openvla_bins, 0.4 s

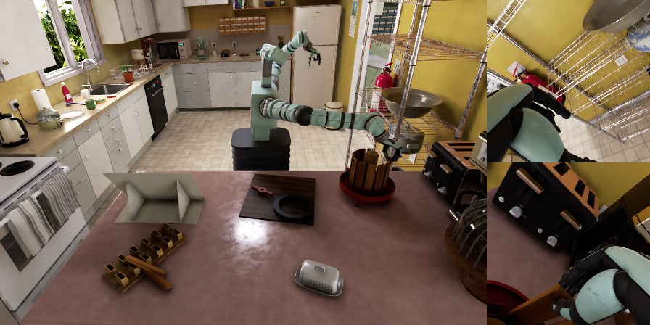R 664 -15 1303, 8 87 49, 95 8 -30, 6, tips 12 31 104, 19 49 105, 5 49 104. L 491 -685 1993, 5 86 50, -97 17 -18, 39, tips 13 -4 105, 13 -75 105, 5 -36 62. Base. Camera 879, -5 -87 -50

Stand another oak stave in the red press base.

128 127 127 128 128 128 41 127 116 132 129 136 130 128 135 130 128 128 128 128 128 128 123 128 128 128 128 128 128 128 128 128 128 128 128
